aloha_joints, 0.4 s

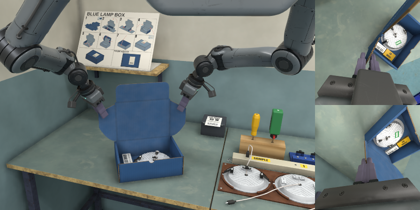R joints 25 15 -42 73 -52 -44 29, 490 -25 233, 19 35 -92, -89 46 -1, 2. L joints 9 42 -24 82 -54 -21 25, 460 306 225, 28 -36 -89, -80 -60 -1, 14. Torso joints 762. Base. Camera -646 167 687, 93 -7 -36, -8 -100 1
[0.152, 0.738, -0.414, 1.423, -0.939, -0.372, 0.438, 0.15, 0.439, 0.258, -0.742, 1.279, -0.907, -0.762, 0.514, 0.02, 0.762, 0.000, 0.000, 0.000]

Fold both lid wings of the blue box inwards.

[-0.088, 0.708, -0.315, 1.580, -0.654, -0.398, 0.533, 0.12, 0.362, 0.224, -0.742, 1.367, -0.784, -0.958, 0.695, 0.00, 0.761, 0.000, 0.000, 0.000]
